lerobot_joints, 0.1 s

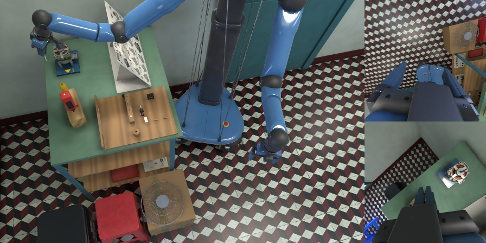R joints 68 47 73 -7 -100 25, 302 -840 288, 1 -37 -93, -99 9 -5, 8. L joints 2 28 81 0 -109 -2, 594 231 130, 0 0 -100, 0 -100 0, 94. Torso joints 742. Base. Camera 1103 -108 1356, -46 -3 -89, -15 99 4
{"right_j1.pos": 68.0, "right_j2.pos": 47.4, "right_j3.pos": 72.9, "right_j4.pos": -7.4, "right_j5.pos": -99.8, "right_j6.pos": 25.2, "right_grip.pos": 8, "left_j1.pos": 1.7, "left_j2.pos": 28.0, "left_j3.pos": 81.4, "left_j4.pos": 0.0, "left_j5.pos": -109.4, "left_j6.pos": -1.7, "left_grip.pos": 100, "t1.pos": 741.9, "forward.pos": 0.0, "left.pos": 0.0, "turn_left.pos": 0.0}

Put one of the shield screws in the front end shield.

{"right_j1.pos": 72.8, "right_j2.pos": 47.6, "right_j3.pos": 68.8, "right_j4.pos": -5.4, "right_j5.pos": -97.0, "right_j6.pos": 17.6, "right_grip.pos": 0, "left_j1.pos": 1.7, "left_j2.pos": 28.0, "left_j3.pos": 81.4, "left_j4.pos": 0.0, "left_j5.pos": -109.4, "left_j6.pos": -1.7, "left_grip.pos": 100, "t1.pos": 741.9, "forward.pos": 0.0, "left.pos": 0.0, "turn_left.pos": 0.0}
